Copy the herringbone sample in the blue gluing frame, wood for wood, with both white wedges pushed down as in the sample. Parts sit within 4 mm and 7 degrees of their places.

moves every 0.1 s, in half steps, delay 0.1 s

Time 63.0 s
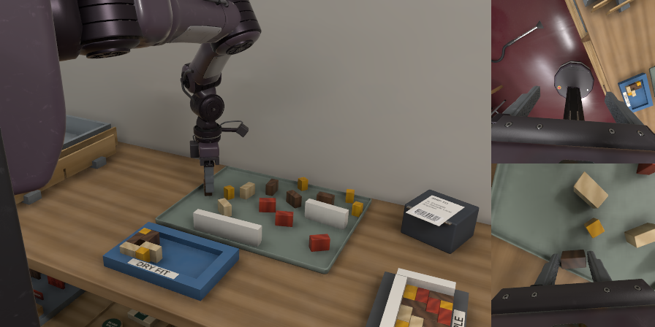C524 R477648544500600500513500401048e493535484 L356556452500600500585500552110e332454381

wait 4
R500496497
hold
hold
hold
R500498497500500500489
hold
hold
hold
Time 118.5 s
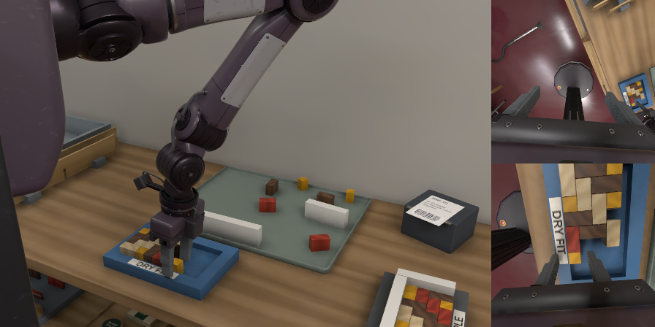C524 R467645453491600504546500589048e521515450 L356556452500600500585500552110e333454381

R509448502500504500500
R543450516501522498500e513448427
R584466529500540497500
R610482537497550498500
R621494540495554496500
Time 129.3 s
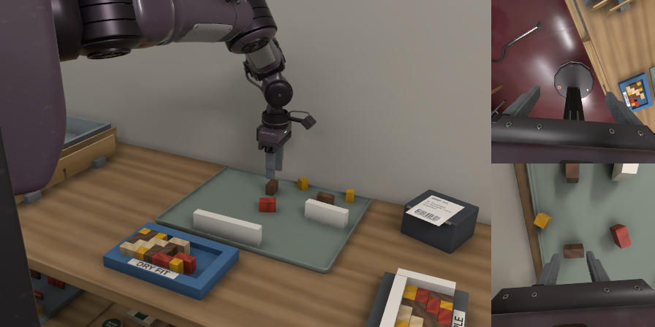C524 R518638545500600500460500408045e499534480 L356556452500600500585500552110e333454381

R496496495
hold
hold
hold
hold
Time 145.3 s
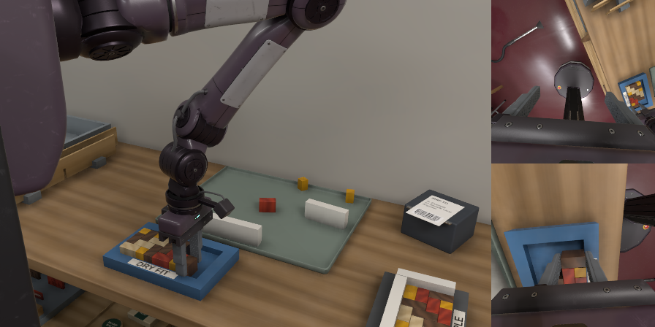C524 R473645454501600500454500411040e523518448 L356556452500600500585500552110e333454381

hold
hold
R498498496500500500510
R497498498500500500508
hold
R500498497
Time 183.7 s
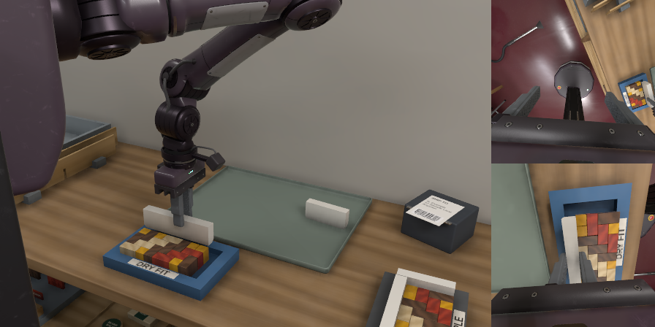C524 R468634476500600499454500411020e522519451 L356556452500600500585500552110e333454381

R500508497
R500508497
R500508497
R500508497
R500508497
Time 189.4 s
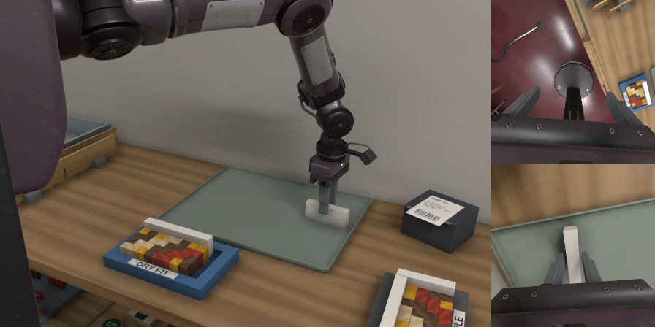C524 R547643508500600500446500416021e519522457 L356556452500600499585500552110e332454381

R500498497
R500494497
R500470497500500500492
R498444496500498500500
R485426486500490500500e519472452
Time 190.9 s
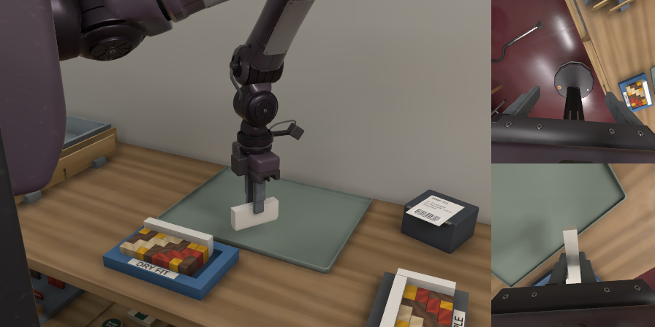C524 R502626474501600500554500416019e524500430 L356556452500600499585500552110e333454381

R401500426499430502500e500500510
R423510443502444501500e499510524
R448520462500464500500e502518534
R475514480499482502500
R493502492
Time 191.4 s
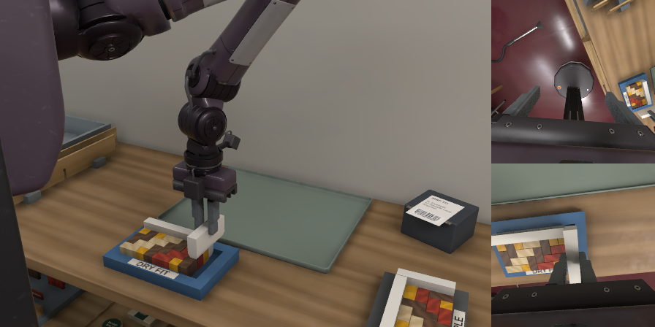C524 R481629459500600500589500454019e523501435 L356556452500600500585500552110e333454381

hold
hold
hold
R500504497
R500508497
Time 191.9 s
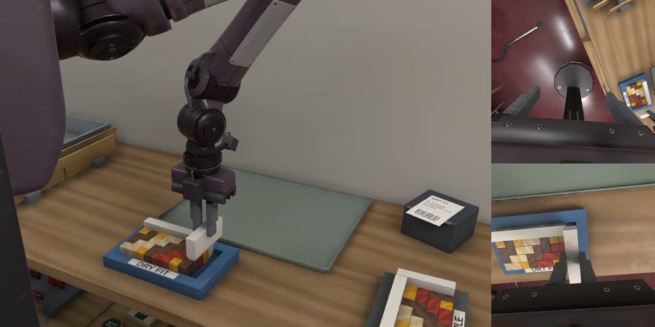C524 R481629459500600500589500454019e523501435 L356556452500600500585500552110e333454381

R500510497
R500510497
R501510496
R499508494
R498508496
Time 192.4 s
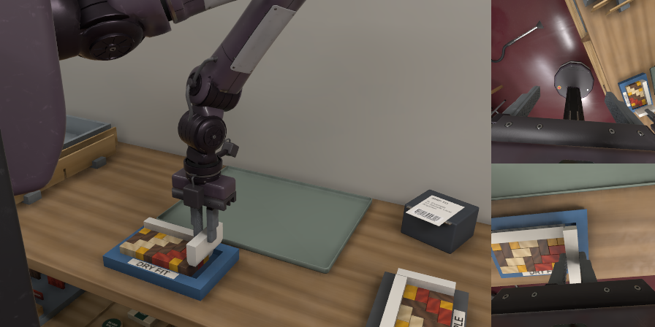C524 R481632459500600500589500454019e523503438 L356556452500600499585500552110e333454381

R500508497
R500510497
R500510497
R500508497
R500508497
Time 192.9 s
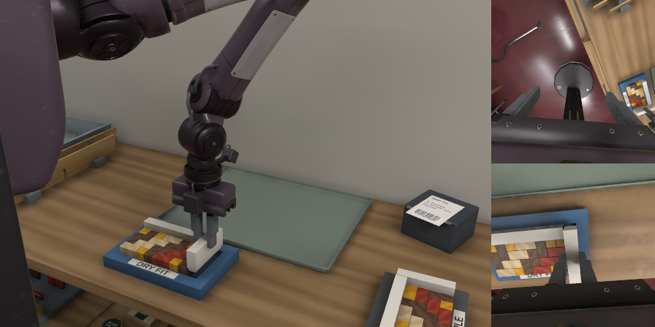C524 R481635459500600500589500454019e523505440 L356556452500600500585500552110e333454381

R500510497
R500510497
R500508497
R500508497
R498508499
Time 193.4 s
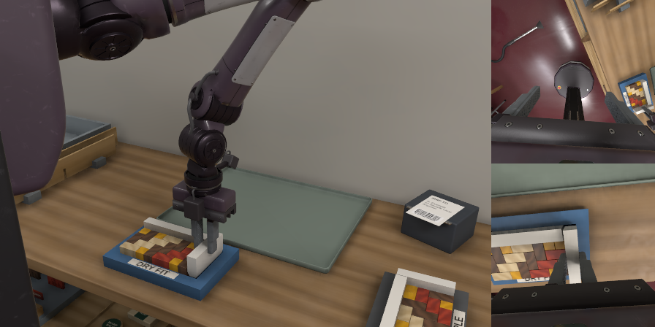C524 R481638458500600500589500454019e523507443 L356556452500600500585500552110e333454381

R498510499
R500510497
R500508497
R500506497
hold
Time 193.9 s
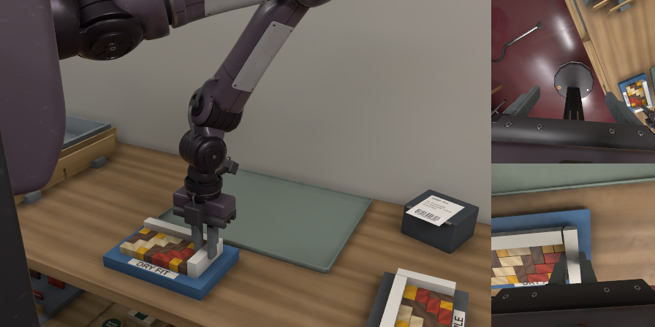C524 R481641459500600500589500454020e523509445 L356556452500600500585500552110e333454381

hold
hold
R500498497
hold
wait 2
R500498497500500500526
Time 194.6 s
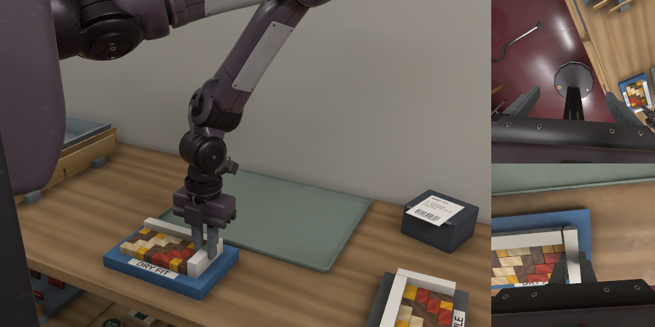C524 R481641459500600500589500454019e523509445 L356556452500600500585500552110e333454381

hold
hold
hold
hold
hold
R500494497
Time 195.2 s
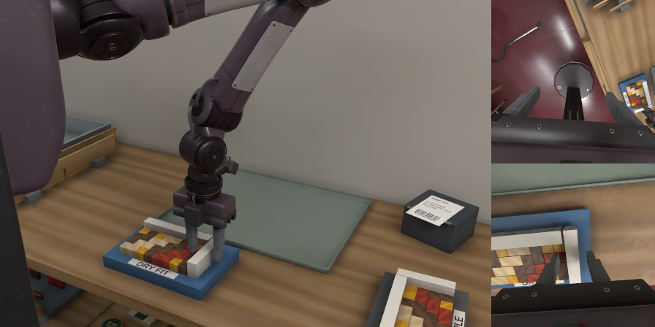C524 R481641459500600500589500454045e523509445 L356556452500600500585500552110e333454381

R500474497
R497452500
R491434505
R485424516
R478424529
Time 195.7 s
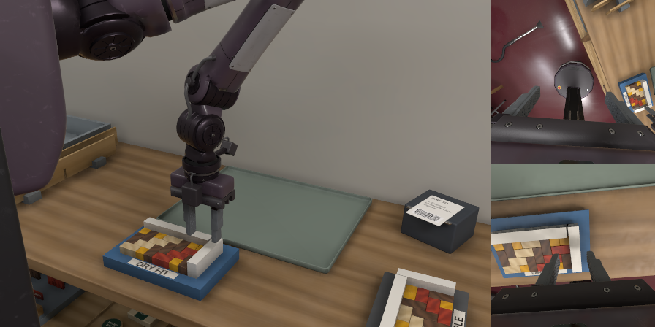C524 R480629460500600500589500454045e523503439 L356556452500600500585500552110e333454381

R475430536e503500480
R476442534
R483458525
R491478511
hold
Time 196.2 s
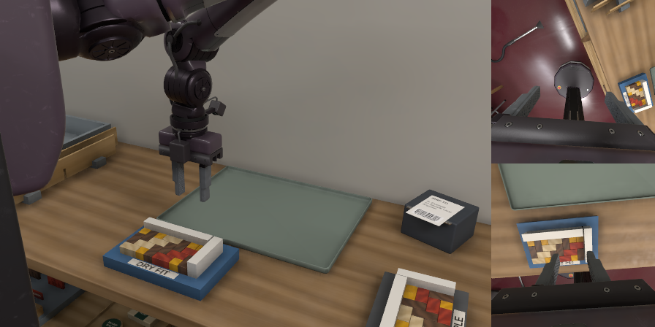C524 R474614469500600500589500454045e523501433 L356557452500600499585500552110e333454381

hold
hold
hold
hold
hold
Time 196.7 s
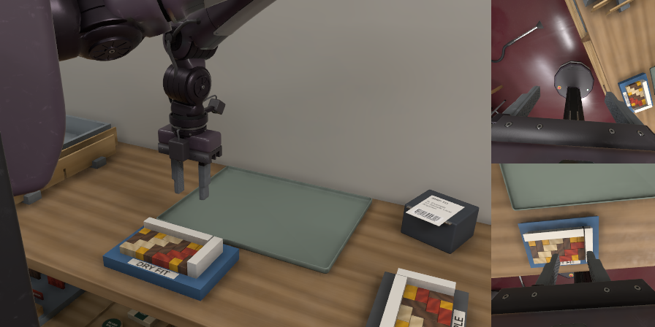C524 R474614469500600500589500454045e523501433 L356556452500600500585500552110e333454381

hold
hold
hold
hold
hold
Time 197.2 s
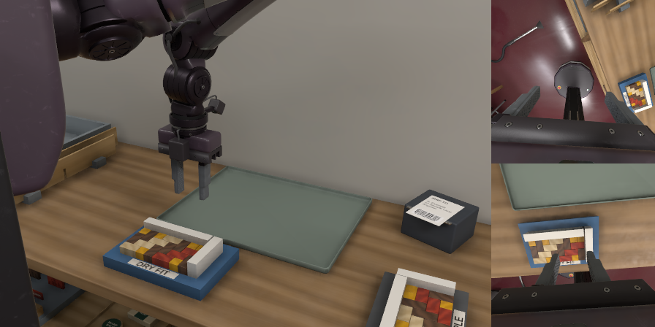C524 R474614469500600500589500454045e523501433 L356556452500600500585500552110e333454381

done
